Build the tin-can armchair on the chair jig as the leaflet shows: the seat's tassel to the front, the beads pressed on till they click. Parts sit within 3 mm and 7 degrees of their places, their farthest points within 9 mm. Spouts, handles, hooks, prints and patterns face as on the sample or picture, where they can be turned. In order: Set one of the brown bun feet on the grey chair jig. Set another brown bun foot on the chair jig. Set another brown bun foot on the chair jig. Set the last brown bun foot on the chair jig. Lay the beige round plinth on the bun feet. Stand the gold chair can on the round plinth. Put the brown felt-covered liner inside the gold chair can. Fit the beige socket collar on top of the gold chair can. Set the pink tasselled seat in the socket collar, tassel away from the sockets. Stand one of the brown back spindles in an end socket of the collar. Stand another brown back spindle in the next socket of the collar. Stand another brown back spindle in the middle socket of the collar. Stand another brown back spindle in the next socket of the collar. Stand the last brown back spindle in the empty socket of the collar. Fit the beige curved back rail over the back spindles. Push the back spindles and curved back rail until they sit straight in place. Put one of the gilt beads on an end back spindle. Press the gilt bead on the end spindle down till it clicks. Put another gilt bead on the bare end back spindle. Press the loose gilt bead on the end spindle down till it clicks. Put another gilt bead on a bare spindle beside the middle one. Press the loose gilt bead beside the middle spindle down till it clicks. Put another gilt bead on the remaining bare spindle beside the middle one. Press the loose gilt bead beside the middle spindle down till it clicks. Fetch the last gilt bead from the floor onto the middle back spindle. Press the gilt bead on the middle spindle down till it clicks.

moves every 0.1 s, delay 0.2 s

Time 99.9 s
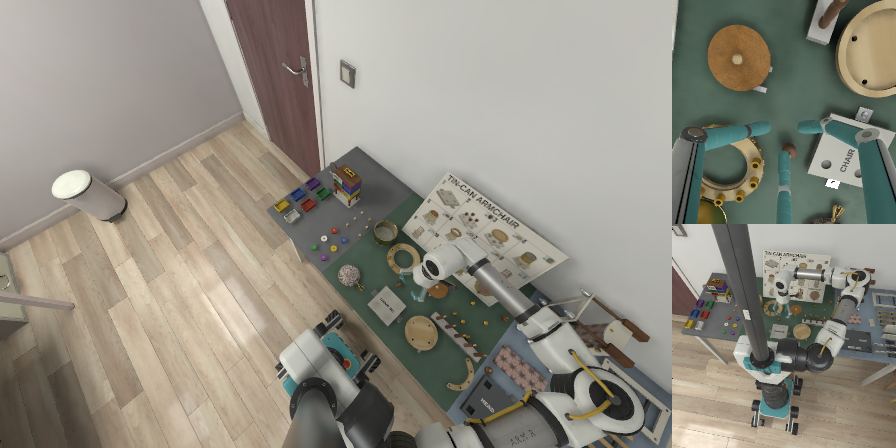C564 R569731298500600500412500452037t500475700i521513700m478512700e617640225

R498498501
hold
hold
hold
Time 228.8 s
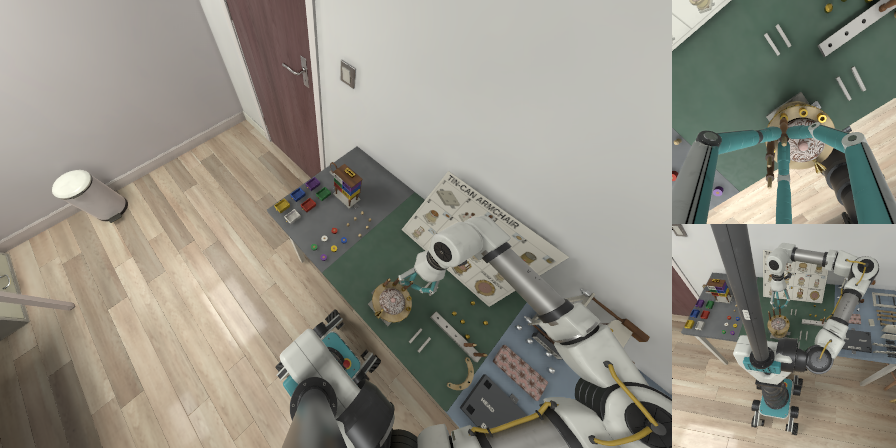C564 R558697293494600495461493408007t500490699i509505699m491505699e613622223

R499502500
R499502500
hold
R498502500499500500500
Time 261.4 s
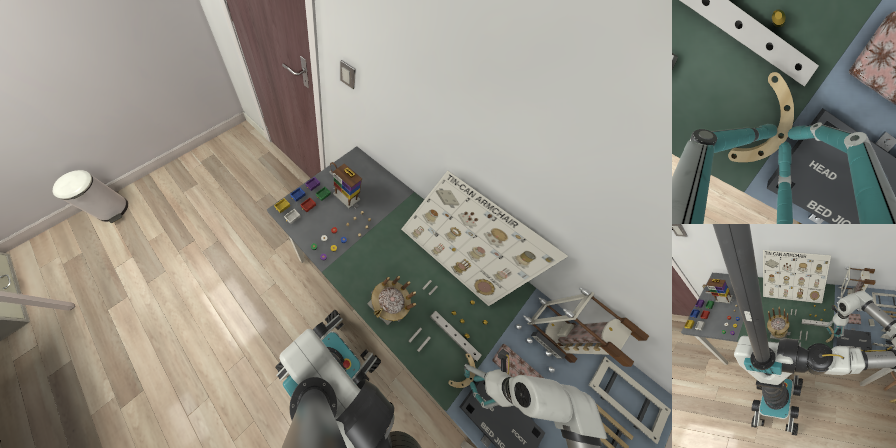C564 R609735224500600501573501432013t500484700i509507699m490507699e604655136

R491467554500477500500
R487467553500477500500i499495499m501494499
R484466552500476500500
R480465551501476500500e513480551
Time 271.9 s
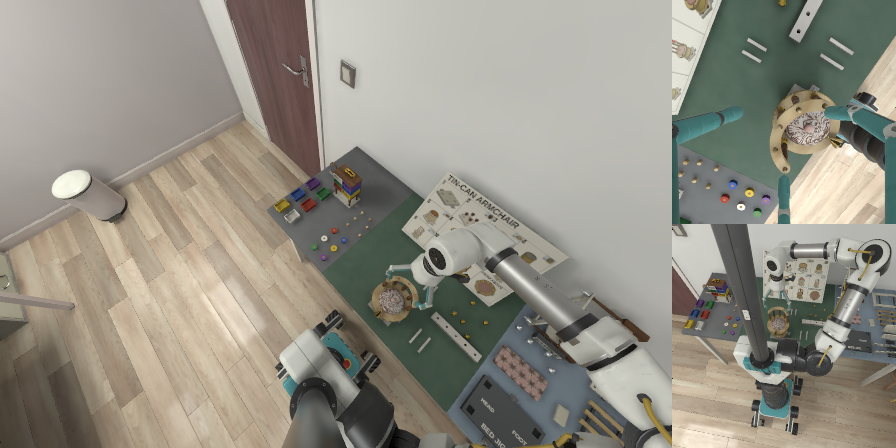C564 R555690291498600501425500434109t500439699i552530699m447531699e599595215

R498504500
R498504500
R498503500
R499504500e499499500
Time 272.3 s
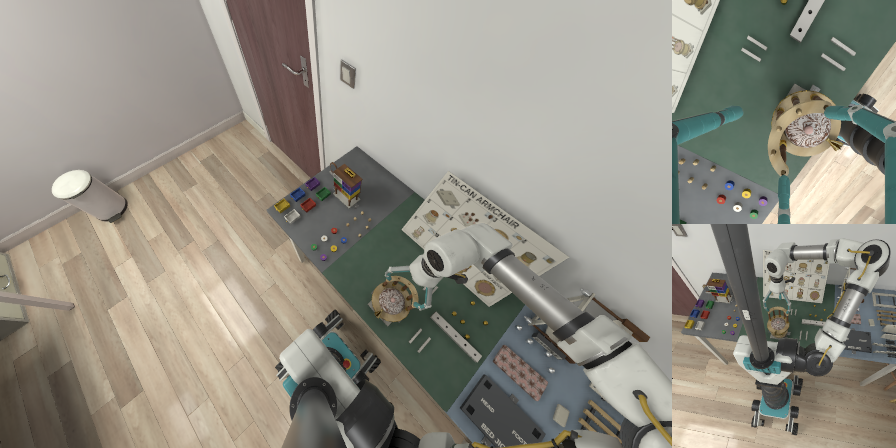C564 R555692290498600501426500433109t500439699i552531699m447531699e600596216

R499505501
R499506501i500500501
hold
hold
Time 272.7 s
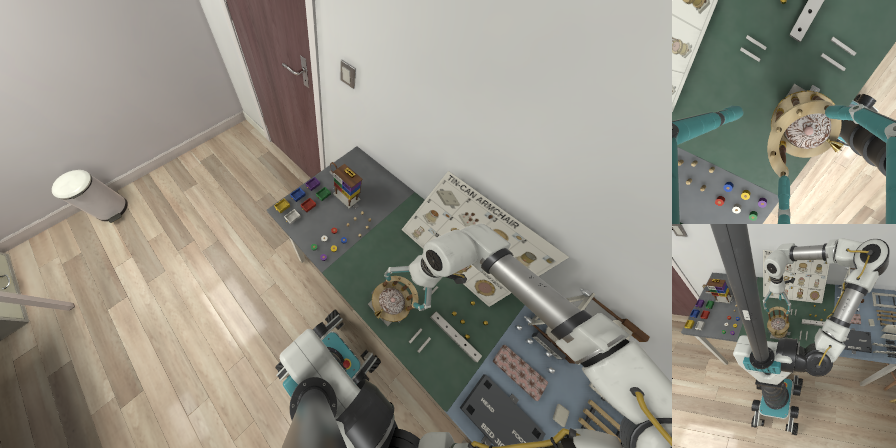C564 R555693291498600501426499432110t500439699i553531699m447531699e600596217

Ri499499501
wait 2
Rm500499501
R500505500501501499500i498499501
R500507500
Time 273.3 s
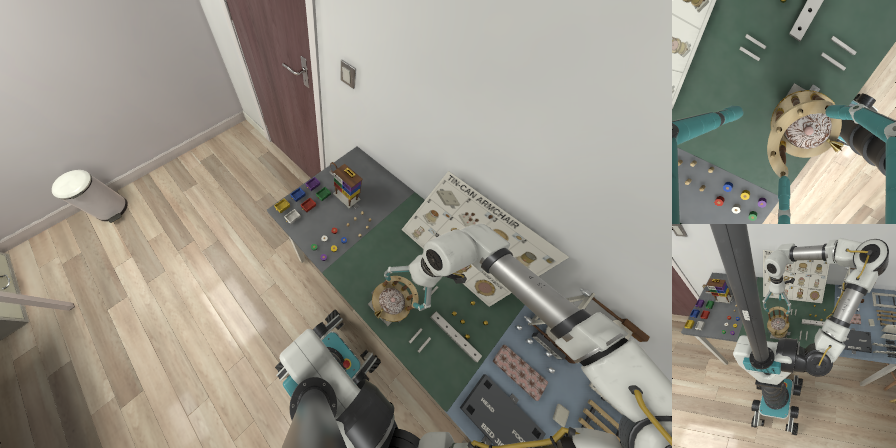C564 R555693291498600500426499432111t500439699i554531699m447531699e600596217

R500510500500501498500
R500511500
R500512501500501498500i499499501m501499501
R500514501
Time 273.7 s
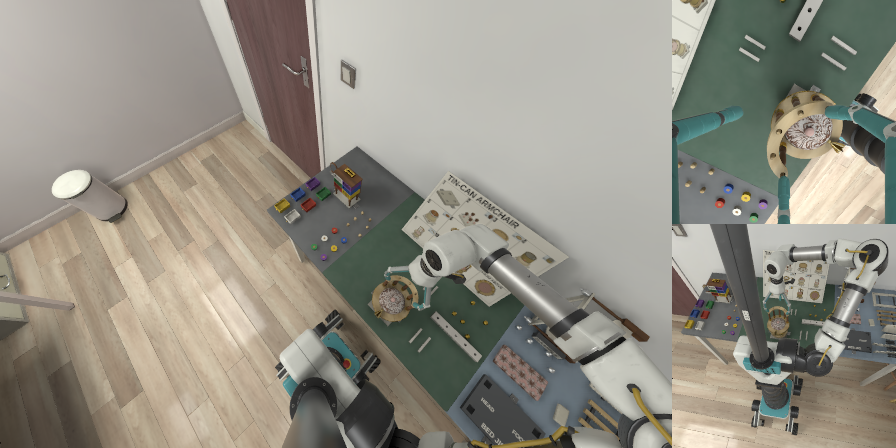C564 R555694291499600500426499433110t500439699i553531699m446531699e600596218

R501515501500501498500
R501516500
R501517500501501499500
R500514500503501499500i494498503
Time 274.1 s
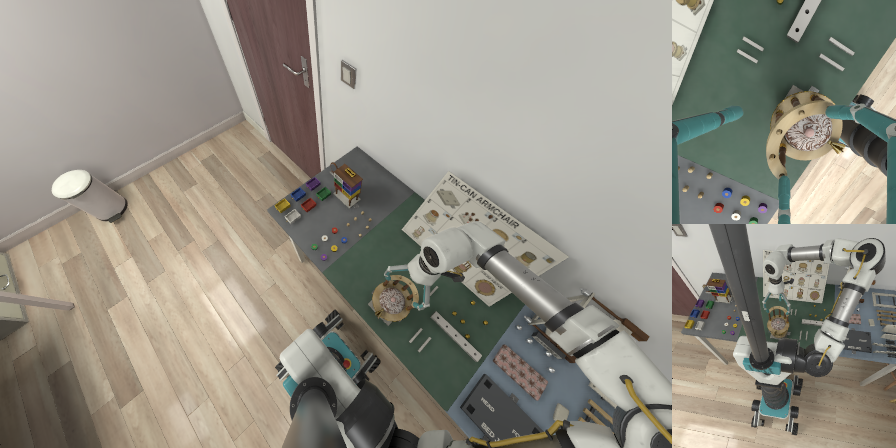C564 R556696291500600497425498434113t500439699i558531697m447532700e599596221

R501514500i493498504
Ri492498504
Ri491498504m500497500
Ri490498505
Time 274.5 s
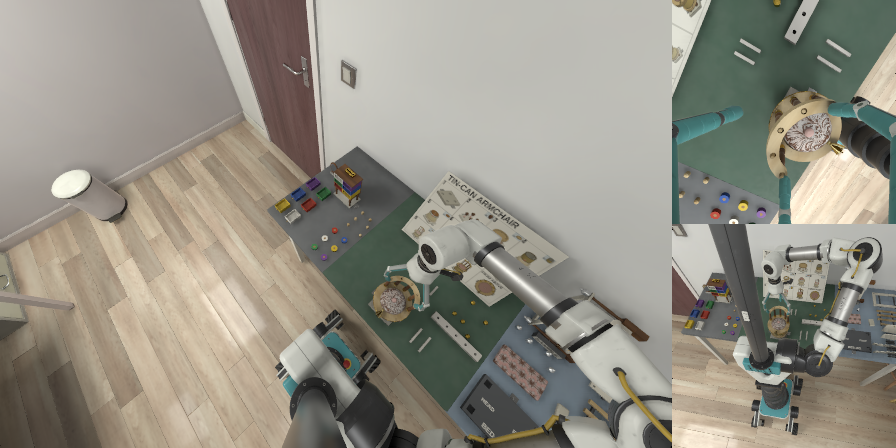C564 R556696291501600495425497434113t500439699i558531697m447532700e599596222

Ri489497505
Ri488497505m499498501
Ri486496504
Ri486496504m498499501
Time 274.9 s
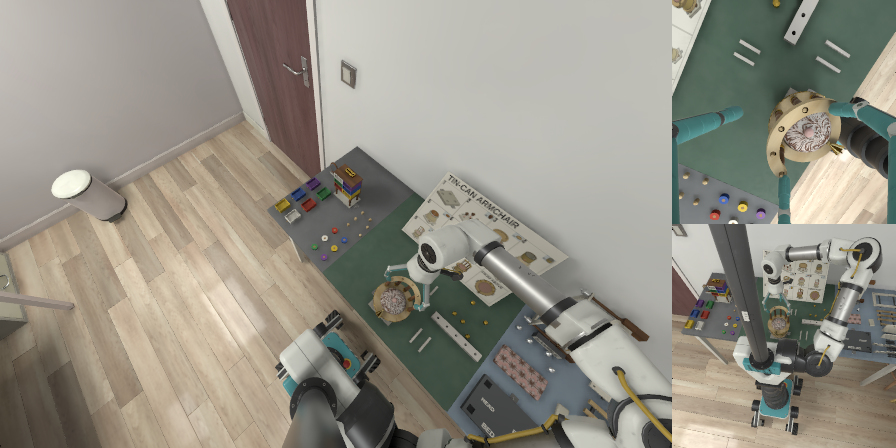C564 R556696291501600494425497434112t500439699i558532699m448530699e599596222

Ri485496504
Ri484495504
Ri484495504
Ri483495504
Ri483494504
R500512500m499500501
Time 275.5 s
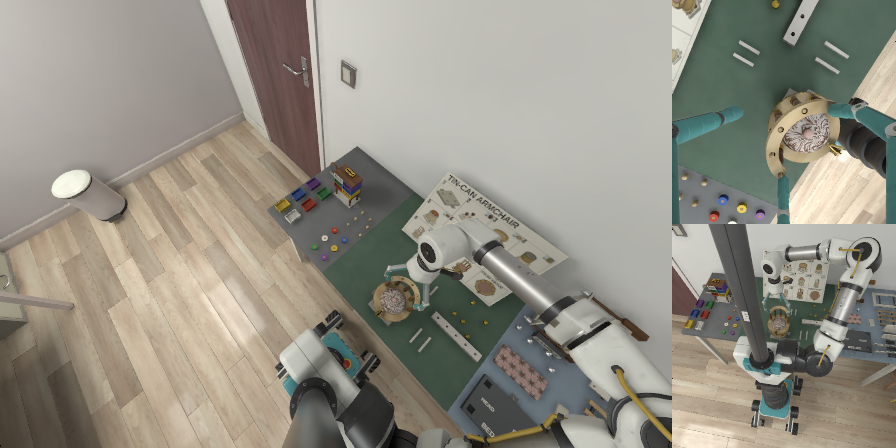C564 R556696291501600494425497434112t500439699i556532699m447530699e598596223

R500509500i482494503
R500505500i482494503
R499501500
R499498500i485494502m501500500
R498496500m502500500
R498493500i493496500
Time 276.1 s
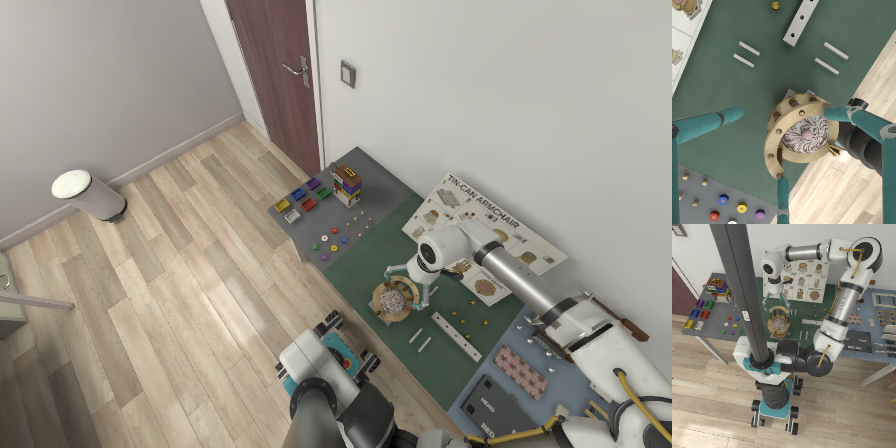C564 R556695290502600494425498434109t500439699i549531701m445531700e598595222

R498489500i499499499
R498487500i510503498m501500499
R498488500i513505498
R498492501i511504498
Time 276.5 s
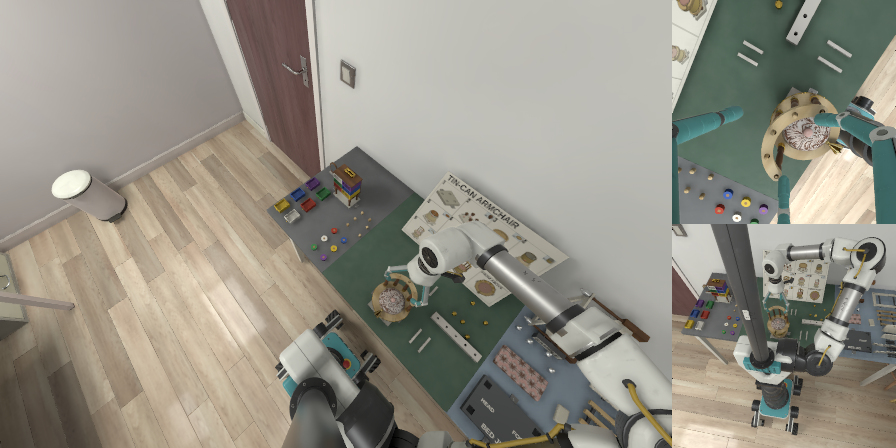C564 R555693290501600498424500435100t500439699i539525701m446531700e598594218

R498495501i506502499
hold
hold
hold
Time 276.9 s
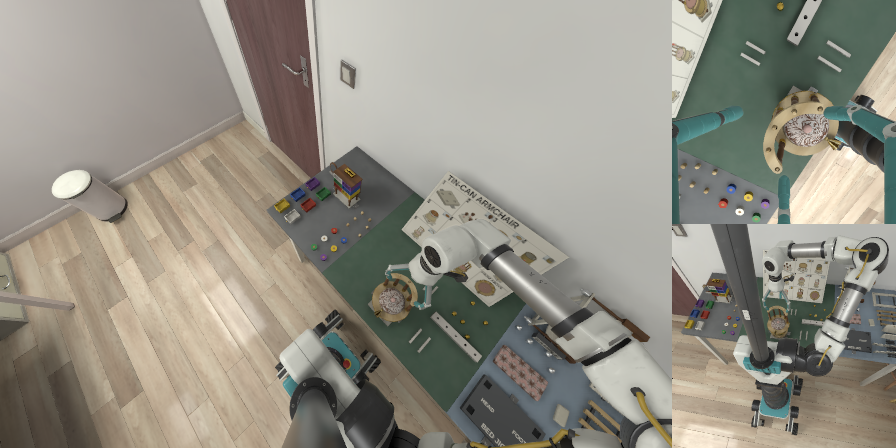C564 R555690291501600499424500435109t500439699i552530699m447531699e597594217

hold
hold
R499500499
R499501499
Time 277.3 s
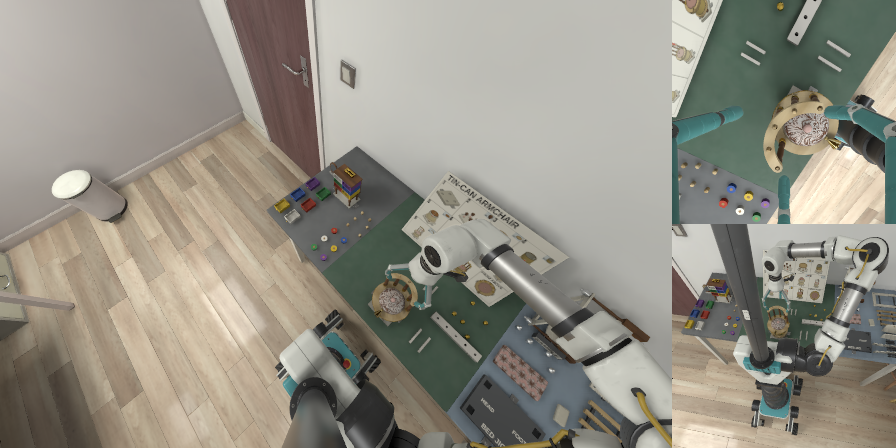C564 R555689291501600499424500435109t500439699i553530699m447531699e597593217

hold
R498500500
hold
hold
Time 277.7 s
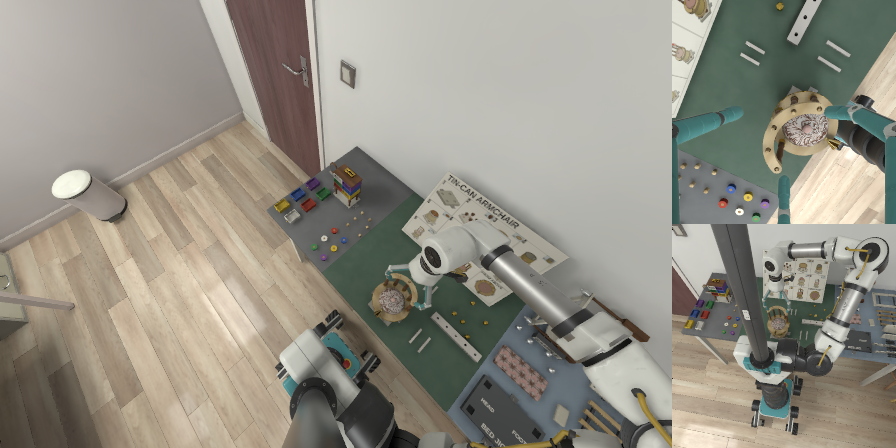C564 R555690290501600499424500435109t500439699i553530699m447531699e598594217

hold
hold
hold
hold
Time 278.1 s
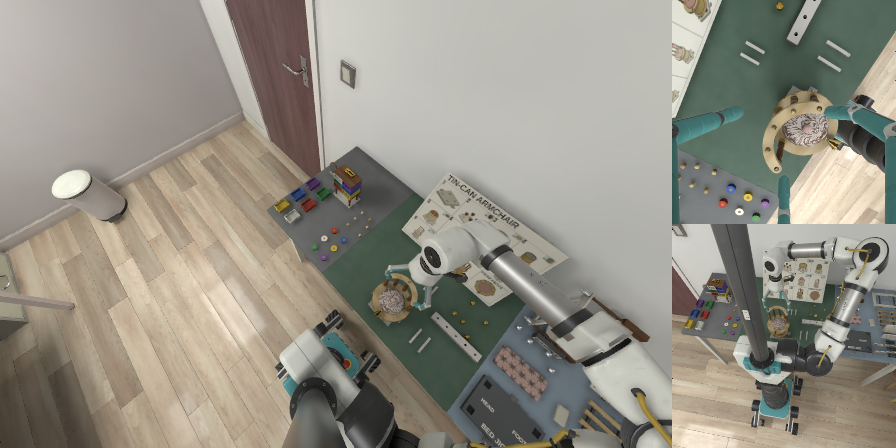C564 R555690290501600499424500435109t500439699i553530699m447531699e598594217

hold
R499504503500503501500
R498508506501505501500
R498510506
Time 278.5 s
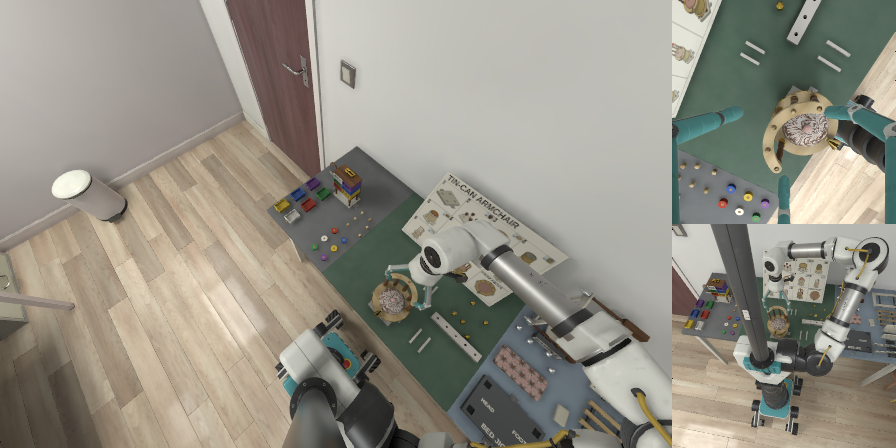C564 R555690290501600499424500435109t500439699i553530699m447531699e598594217

R498508503
R498506501
R499505500
R499504500
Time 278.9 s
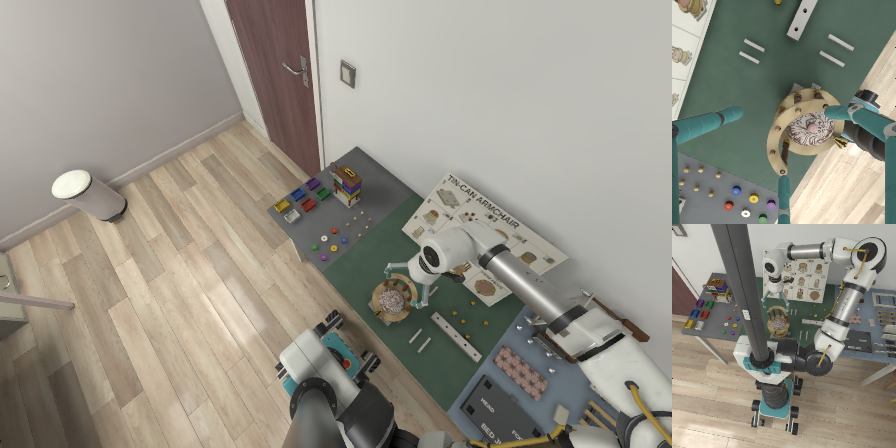C564 R555693292500600500422500438109t500439699i553530699m447531699e598595218

R499504500
R499504500
R499504500i500501501
R500504499
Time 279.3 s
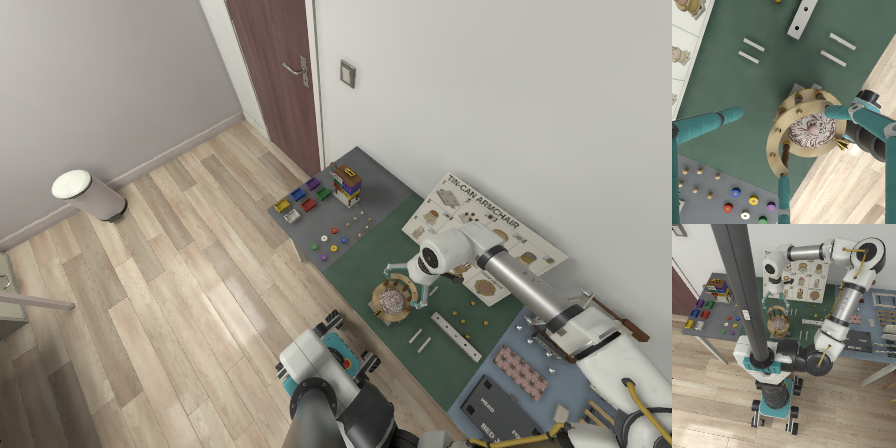C564 R555694292500600500422500438109t500439699i553530699m447531699e598595219

R500505498m499500500
R500505497
R501505496
R501506496i499500502m500500501
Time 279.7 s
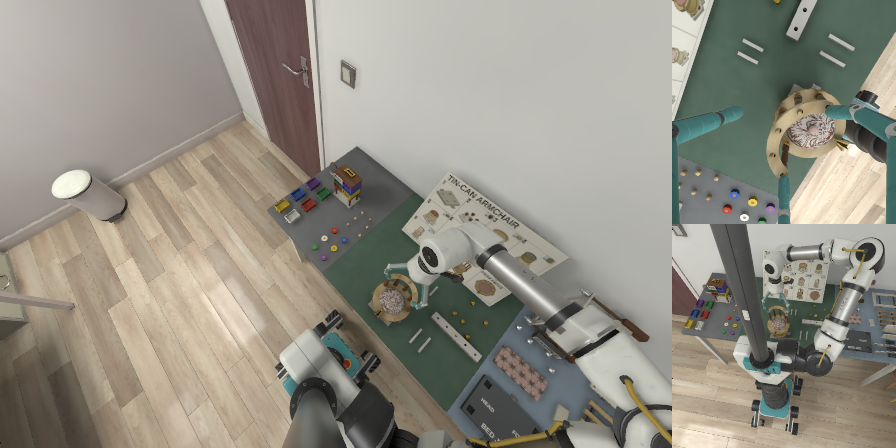C564 R555695292500600499422499438110t500439699i554531699m447531699e599596220

R501506497
R500506498i495500502
Ri494499502
R500506499i493498502m501500500
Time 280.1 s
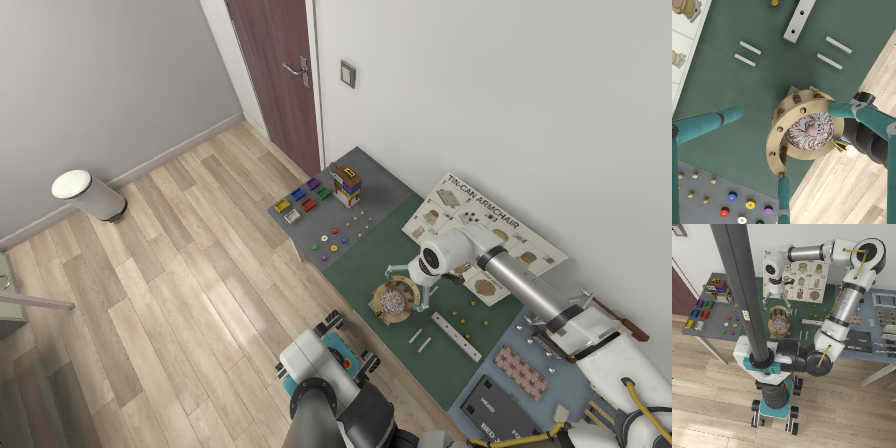C564 R556695291500600498422499438113t500439699i557532699m446531700e599596219

Ri495498501
Ri496497501
Rm502499500
Ri497496500
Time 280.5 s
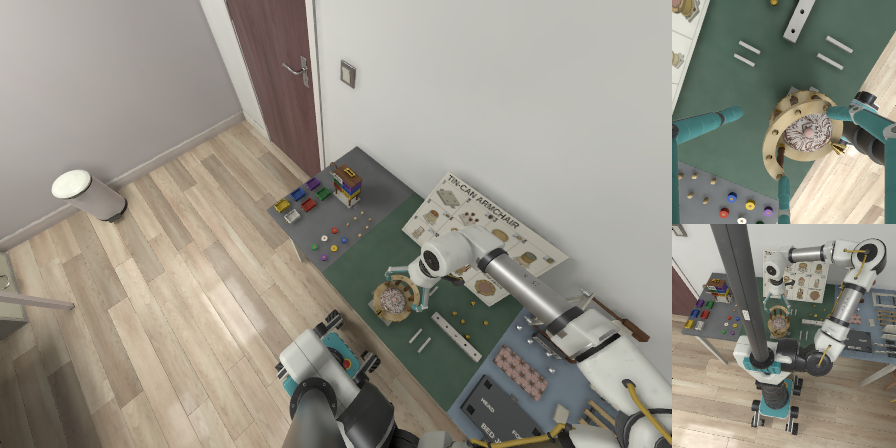C564 R556696290500600499422499438111t500439699i553533700m446531700e599596218

R499501500
R499498500i497496500
R498495500m501499500
R498489500
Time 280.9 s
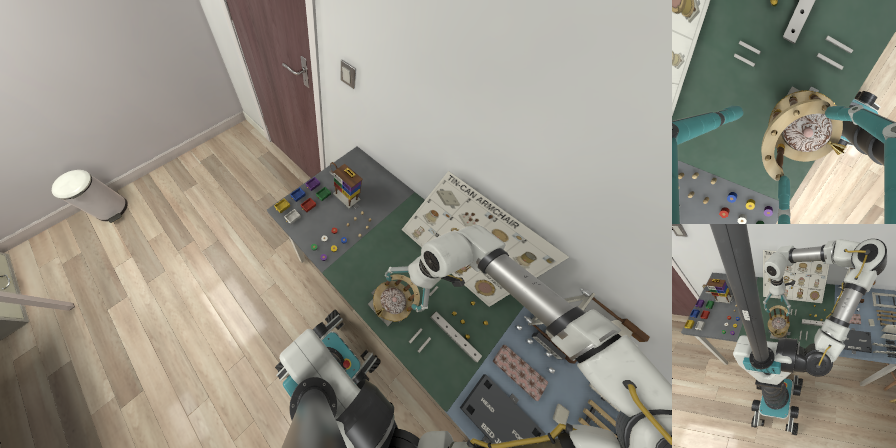C564 R556696290500600499422499438110t500439699i552531700m447531699e599596218

R499484500501501500500t500503500i497498500m502498500
R503484503t500509500i496498500m507496500
R506489506500501500500t500504500m504498500e500498496
R508495507500501500500t500515499i481489498m519489499
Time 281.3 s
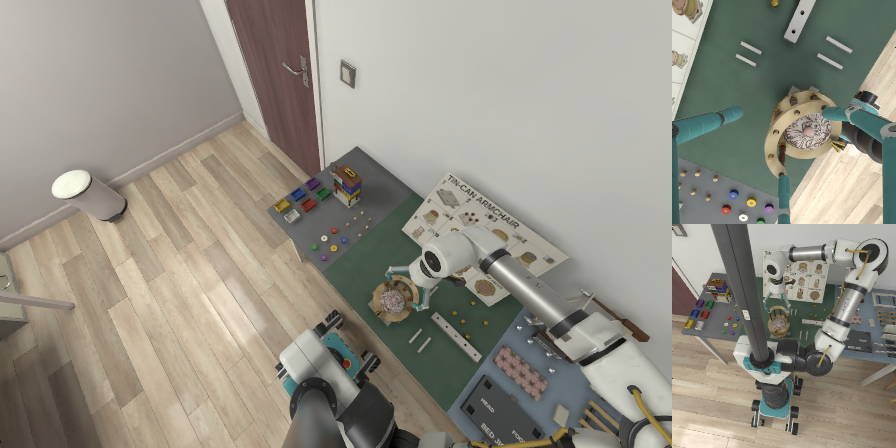C564 R556693290500600500421500438106t500439699i550529700m448530699e599595216

R508500507t500503500i497498500m503499500
Rt500508500i492496499m508495499
R502500502t500497501i507504501m495503501
Ri504502500m497501500
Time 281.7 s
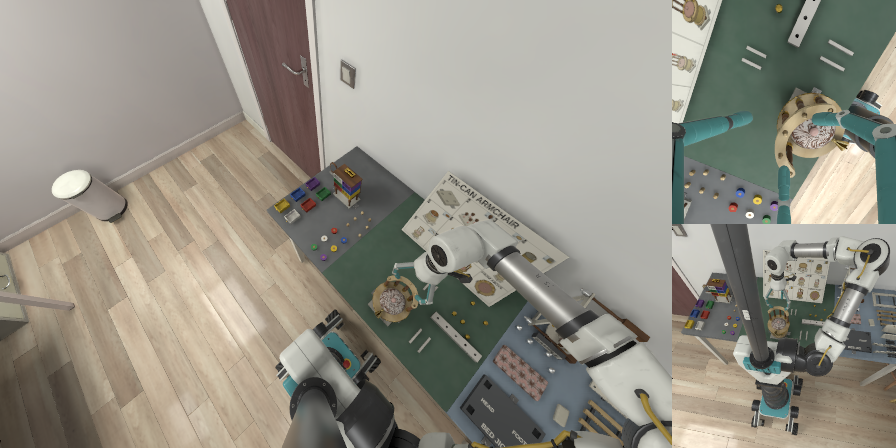C564 R559691292500600500421500439076t500453699i537521699m462522699e599595216

hold
hold
R497503500500499500500
R495506499501497500500
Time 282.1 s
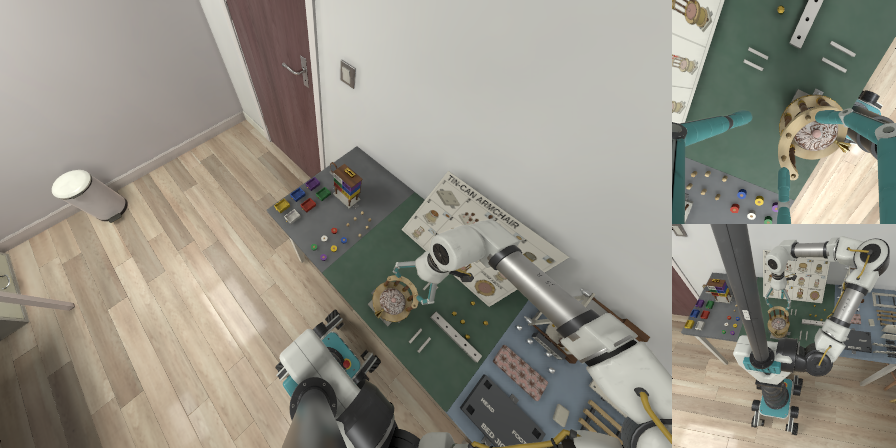C564 R559691293500600500421500439086t500450700i543525700m457525699e599595216

R495508499
R496506500
R497505500
R498504500
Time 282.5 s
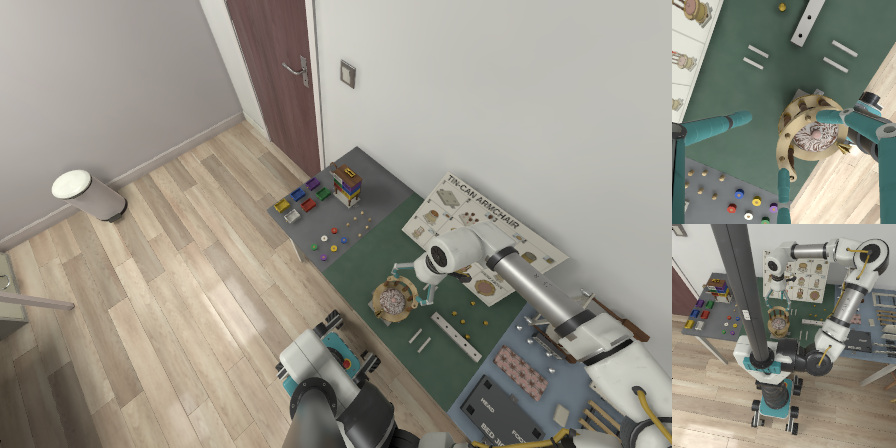C564 R559693292500600501422500437087t500450700i543525699m457525699e599596216

R499504500
R499504500
R499506500m500501500
R499508500
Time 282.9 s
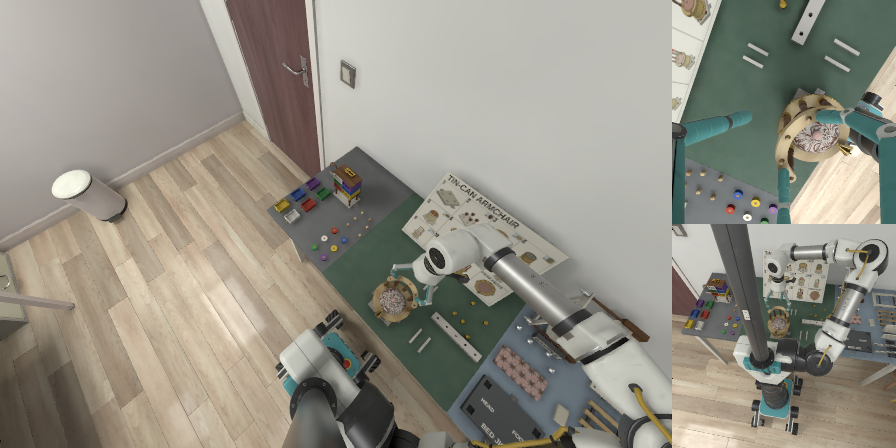C564 R558695293500600501422500437087t500450700i543525699m457524699e600596217

R500509500m500501501
R500510500
hold
R500509499i499501502
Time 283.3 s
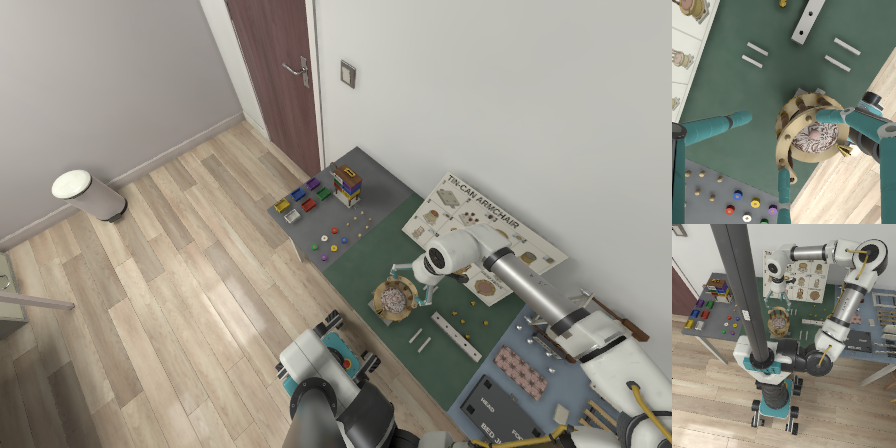C564 R559696293499600501422500437087t500450700i544524698m457525699e600597218

R500509499500500499500
Ri499502503
hold
Rm500501502
